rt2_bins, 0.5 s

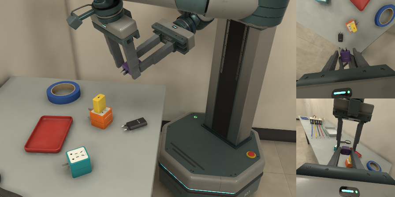R 607 165 204, 95 3 -30, 5 -100 8, 39. L 637 165 197, -29 -8 -95, 4 -100 7, 60. Camera 1036 767 588, -51 -65 -56, -79 61 0

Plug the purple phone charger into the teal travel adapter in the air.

0 128 127 129 129 127 130 197 150 137 162 124 115 126 96
